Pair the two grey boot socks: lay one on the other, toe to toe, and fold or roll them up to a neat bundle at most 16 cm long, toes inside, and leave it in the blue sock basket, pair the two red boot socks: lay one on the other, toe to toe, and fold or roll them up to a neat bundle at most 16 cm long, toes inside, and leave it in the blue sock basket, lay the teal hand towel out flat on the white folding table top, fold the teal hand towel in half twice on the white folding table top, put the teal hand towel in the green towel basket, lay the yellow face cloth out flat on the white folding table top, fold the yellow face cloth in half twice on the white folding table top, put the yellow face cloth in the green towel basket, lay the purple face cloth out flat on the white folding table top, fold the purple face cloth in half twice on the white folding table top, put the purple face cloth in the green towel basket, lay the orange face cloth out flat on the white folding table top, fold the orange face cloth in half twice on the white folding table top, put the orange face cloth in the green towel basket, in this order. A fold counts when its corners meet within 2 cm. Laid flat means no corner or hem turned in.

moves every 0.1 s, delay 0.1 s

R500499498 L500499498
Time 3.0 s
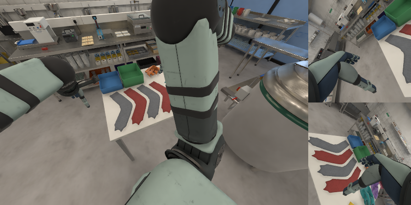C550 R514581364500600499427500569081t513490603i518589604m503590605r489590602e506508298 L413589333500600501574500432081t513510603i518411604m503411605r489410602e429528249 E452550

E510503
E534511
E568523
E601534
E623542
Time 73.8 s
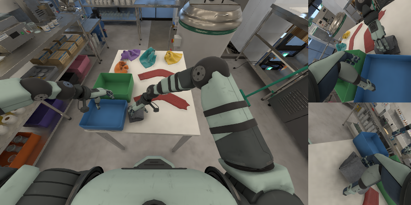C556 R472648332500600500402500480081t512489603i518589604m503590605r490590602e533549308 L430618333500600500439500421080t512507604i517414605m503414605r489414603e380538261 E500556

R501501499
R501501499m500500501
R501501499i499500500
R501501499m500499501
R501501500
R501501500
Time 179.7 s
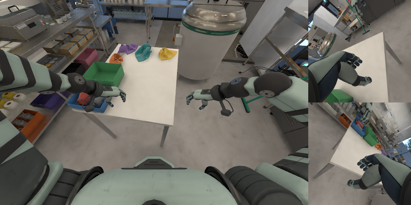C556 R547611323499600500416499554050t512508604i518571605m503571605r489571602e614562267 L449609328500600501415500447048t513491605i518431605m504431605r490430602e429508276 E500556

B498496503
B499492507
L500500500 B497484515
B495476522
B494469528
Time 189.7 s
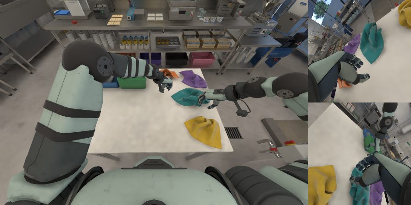C556 R560610321500600500416500554030t513519605i518560606m503561606r489561602e619565257 L516626362500600499416499445030t513481605i518440605m503439605r490439602e460536301 E500556

R512497499 L535526515e517546514
R512497499 L532527513e518548510
R510497500 L527523511e518545506
R507498500 L518517507
R504499499 L511510503501499500500
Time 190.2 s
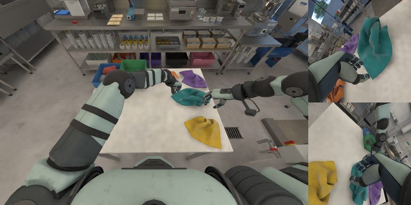C556 R566609321499600500416500554030t513519605i518560606m503561606r489561602e619566254 L532640370500600499417500444030t513481605i518440605m503439605r490439602e469559307 E500556

L504505500
hold
L499499499
hold
hold
L498501499
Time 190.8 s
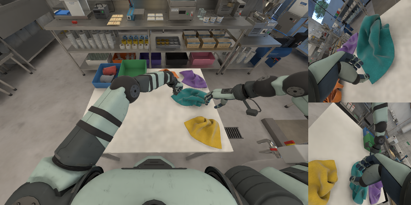C556 R567609321500600500416500554030t513519605i518560606m503561606r489561602e620567253 L534642370500600500418500443030t513481605i518440605m503439605r490439602e472564307 E500556

L497504499500501500500
R499499499 L496508500500502499500
L496512501
L495514501500502500500
L496513500
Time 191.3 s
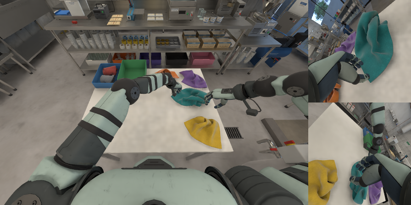C556 R567609321500600500416500554030t513519605i518560606m503561606r489561602e620567253 L533646371500600500416500445030t513481605i518440605m503439605r490439602e471567308 E500556

L497509500501501500500
L497506499
L497502499500501499500
hold
L499500499500500500500
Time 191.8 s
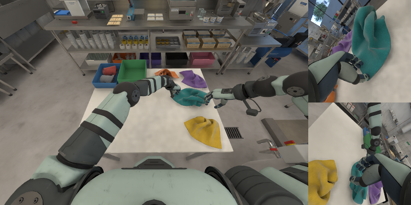C556 R567609321500600500416500554030t513519605i518560606m503561606r489561602e619567254 L532650372501600500415501447030t513481605i518440605m503439605r490439602e471572308 E500556

hold
L499499498
hold
R499499499
hold
L499500498
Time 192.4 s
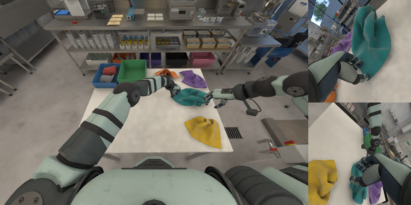C556 R567609321500600500416500554030t513519605i518560606m503561606r489561602e619567253 L532650372500600500415500447030t513482605i518440605m504439605r490439602e471572308 E500556

L499501498
hold
L499501498
L499502498
Lt499501500i500499501
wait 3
Lm499500500
hold
hold
Lt500496500i500504500m500503500r500504500
Lt500495500i500506500m501505500r500505500
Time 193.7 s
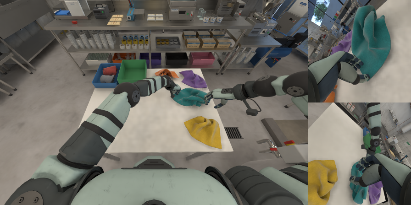C556 R567609321500600500416500554030t513519605i518560606m503561606r489561602e620567254 L533651372501600500415501447030t512482605i518440606m503440605r490439602e471572308 E500556

Lt500495500i500506500r500505500
L498502498t500495500i500507500m500505500r500506500
Lt500495500i500507500m500505500r500505500
Li500507499r500506500
Lt500494499i500508499m500505500r500506500
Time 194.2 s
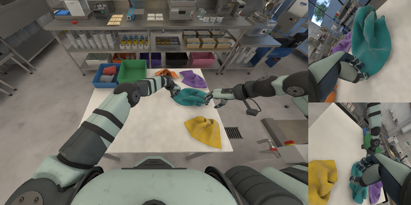C556 R567609321500600500416500554030t513519605i518560606m503561606r489561602e620567254 L533651372501600501415501447018t513477605i518447606m503446605r490447602e471572308 E500556

Lt500494499i500507499m500505500r500506500
Lt500494500i500506500r500506500
L498501498499500501500i500506499m500505500r500506500
Lt500495500i500507499m500505500r500506500
L498502498t500493499i500507498m500505500r500506500
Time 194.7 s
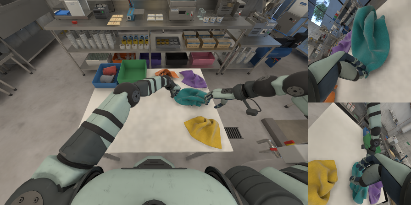C556 R567609321500600500416500554030t513519605i518560606m503561606r489561602e620567254 L532651372500600500415500447006t513472605i518455606m503452605r490455603e471572308 E500556

Lt500492499m500505500r500505499
Lt500496499m500506499
Lt500495499i499503499m500503499
Lt502480493i498509496m501505497
Lt504467485i498516492m501508495
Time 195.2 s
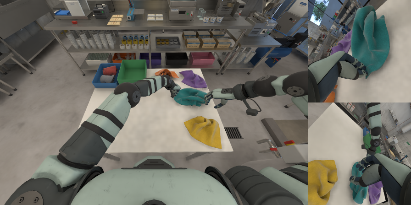C556 R567609321500600500416500554030t513519605i518560606m503561606r489561602e619567254 L532650372500600500415500447002t512472606i518458605m503457606r490462602e471572308 E500556

Lt506460476i498521488m501511493
Lt506467479m500508495
hold
Lt506473482i498517490
hold
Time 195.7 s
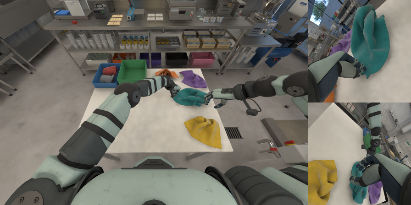C556 R567609321500600500416500554030t513519605i518560606m503561606r489561602e619567254 L532651372500600500415499447000t512459602i517462604m506459604r490462602e471573308 E500556

hold
L498499498
L498497498
L498493497500499500500
L497488497
L496485498501499500500
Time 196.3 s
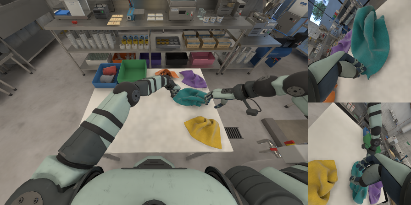C556 R567609321500600500416500554030t513519605i518560606m503561606r489561602e619567253 L532650371500600499416499446000t512459602i518462604m506459604r490462602e471571308 E500556

L496483498
L497483498500498499500
L497483498r500498500
L497485498500499500500r500496500
L497486497t505475484i498515492m498507496
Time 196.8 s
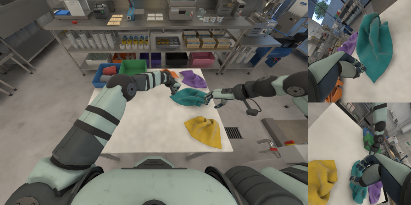C556 R567609321500600500416500554030t513519605i518560606m503561606r489561602e619567253 L531642371500600500417500444000t512459602i518462604m506459604r490462602e469562308 E500556

L498489497500499500500t504483489i499510495m497504498
L498493498t503491494i500505498m497502500
Lt502499498i502500500m499499501
Lt502504500i503497501m500497502
L499499499m500497502
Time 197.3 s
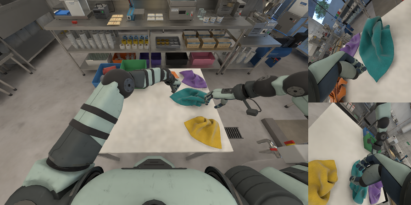C556 R567609321500600500416500554030t513519605i518560606m503561606r489561602e619567254 L530637371500600500417500444000t511460601i519462604m502459604r490458602e468558307 E500556

hold
Lt501502501i501498501m499499501
L499500499t500509502i502493503m499493502r499492502
L499501499500501500500t500523503i502480504m500484502r499479502
L500502499500502500500t500531502i500471502m500474501r499471500
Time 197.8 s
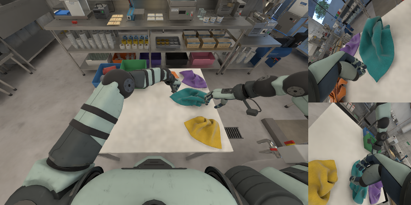C556 R567609321500600500416500554030t513519605i518560606m503561606r489561602e619567253 L530637371500600500417500444000t511467602i521455606m502453607r489454603e468558308 E500556

L500503499500502500500t501525500i499474500m501480499r501477499
L500505499501503500500t501515499i499483498m501487498
L500505500501503500500i498492498m501492498r501495499
L501506500500503500500t500502500i498495497
L501506499500503500500i498498498m500497499
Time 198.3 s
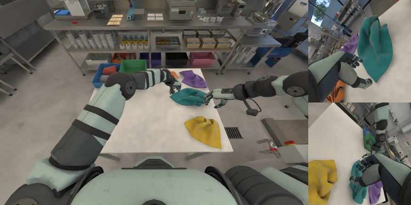C556 R567609321500600500416500554030t513519605i518560606m503561606r489561602e619567253 L531640371500600500415500448055t512495603i520428607m503428606r490427602e469561308 E500556

L501506499500504500500
L501505499500504499500t501499501i499500499m501501499
L501505499500504499500m501501500
L500506500500503500500
L500506500500503500500
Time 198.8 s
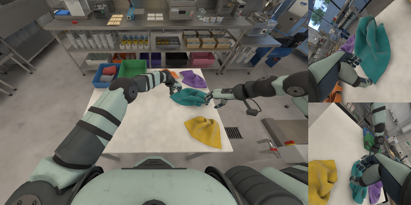C556 R567609321500600500416500554030t513519605i518560606m503561606r489561602e620567253 L532644371500600500411500454056t513495604i518427605m504427605r490427602e469567308 E500556

L500506499500503500500
L500505499500503500500
L501505499500504500500
L501505499501504500500
L500505499501503500500
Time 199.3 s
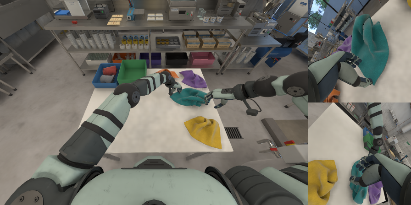C556 R567609321500600500416500554030t513519605i518560606m503561606r489561602e619567253 L533647372500600500409500459055t513495605i518427605m504427605r490427602e471573308 E500556

L500505499500503499500
L500504499500503499500
L500503498
L499501498500501500500
hold
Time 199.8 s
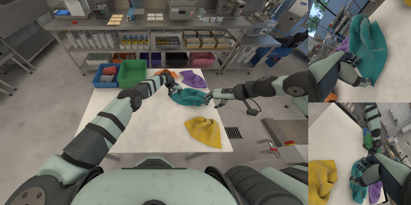C556 R567609321500600500416500554030t513519605i518560606m503561606r489561602e619567253 L534650372500600500407500463055t513495605i518427605m504427605r490427602e472580307 E500556

hold
hold
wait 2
L498498497
hold
hold
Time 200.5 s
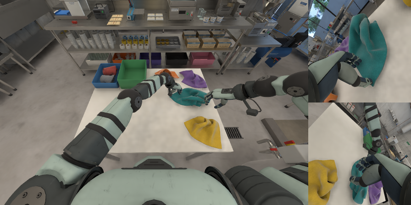C556 R567609321500600500416500554030t513519605i518560606m503561606r489561602e619567253 L534650372500600500407500464055t513495605i518427605m504427605r490427602e472580307 E500556

hold
L498500498
L498501498
L498502498
L499502497
L499502497
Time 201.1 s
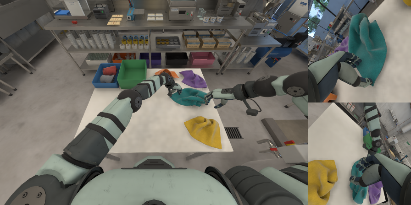C556 R567609321500600500416500554030t513519605i518560606m503561606r489561602e619567253 L533651372500600500407500464055t513495605i518427605m504427605r490427602e472581307 E500556

hold
L498502498m499499500
hold
L498502497
Lt499500500
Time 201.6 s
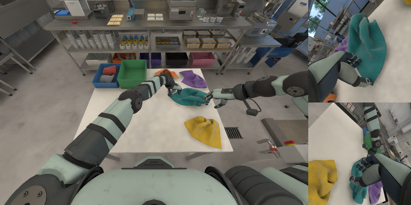C556 R567609321500600500416500554030t513519605i518560606m503561606r489561602e620567254 L534651373501600500407501464055t513495605i518427605m503427605r490427602e472582308 E500556

Li500500501
hold
Lm500499501
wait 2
Lt500497500i500500499m500503500r500504500
Lt500495500i500502499m500505500r500505500
Li500503500r500505500
Lt500495500i500505500m500505500r500505500
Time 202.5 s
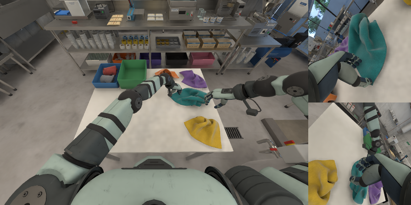C556 R567609321500600500416500554030t513519605i518560606m503561606r489561602e620567254 L534651373501600500407501464053t512493605i518427605m503429605r490430602e472582308 E500556

Lt500495500i500505500m500505500r500505500
Li500505500m500505500r500505500
L498503497t500496500i500505500m500505500r500505500
Lt500496500i500505500m500505500r500505500
Lt500496500i500505500m500505500r500505500
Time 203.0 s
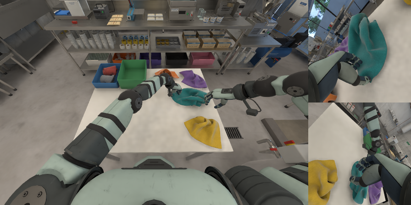C556 R567609321500600500416500554030t513519605i518560606m503561606r489561602e620567254 L534651373501600501407501464041t513488605i517433605m503435605r490437602e472582307 E500556

Lt500496500i500505500m500504500r500505500
L497502497t500495500i500505500m500504500r500505500
Li500505500m500504501r500505500
Lt500495500i500505500m500504501r500505500
L498503497t500495500i500505500m500504500r500505500
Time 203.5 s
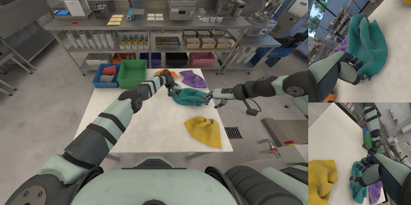C556 R567609321500600500416500554030t513519605i518560606m503561606r489561602e620567254 L534651373501600500407501464030t512483605i517439605m503441605r490445602e472582307 E500556

Lt500495500i500505500m500505500r500505500
Lt500495500i500505500m500505500r500505500
Lt500495500i500505500m500504500r500505500
Lt500495500i500505500m500505500r500505500
L498502497t500494500i500506500m500504500r500505500
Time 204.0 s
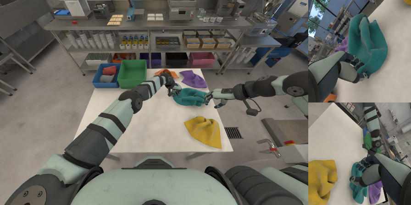C556 R567609321500600500416500554030t513519605i518560606m503561606r489561602e620567254 L534651373501600501407501464018t512477605i517446605m503448605r490452602e472582307 E500556

Lt500494500i500506500m500504501r500505500
L498503497t500494500i500506500m500504501r500506500
Lt500493499i500506499m500505500r500506500
L497503497t500493499i500507499m500506499
Lt500495499i500507499m500506499
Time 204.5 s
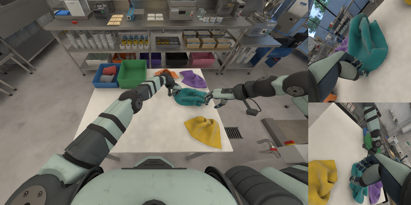C556 R567609321500600500416500554030t513519605i518560606m503561606r489561602e619567254 L534651373501600500407501464006t513472605i517453606m503453606r489460603e472582307 E500556

Lt500497499m500501500
L497503497t501482494i499509496m501505497
Lt503468486i498516492m501509495
L498502497t506458476i498522487m501513493
L498502497t505460477i498522488
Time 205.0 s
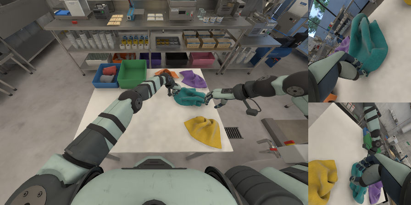C556 R567609321500600500416500554030t513519605i518560606m503561606r489561602e619567254 L534651373500600500407501464003t513471605i518456606m503455606r490462603e472582307 E500556

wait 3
Li498523488
hold
L499503497
hold
hold
